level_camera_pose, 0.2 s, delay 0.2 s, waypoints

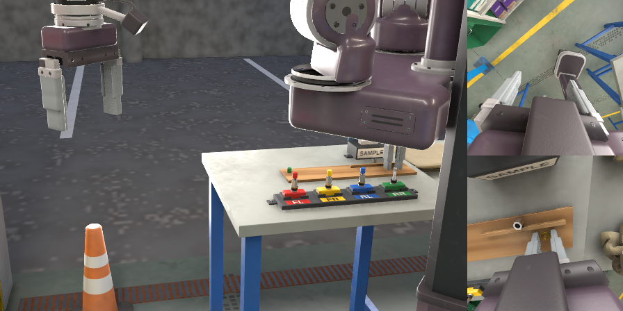R 466 542 1500, 0 100 0, 98 -1 22, 24. L -207 205 768, 0 100 0, 53 0 85, 94. Base. Camera 562, 0 33 94, 100 -1 0
R616636625500600500598499522024 L448551442500600500553500585094 B500500500

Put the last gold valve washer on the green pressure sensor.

R617636625500600500597500523000
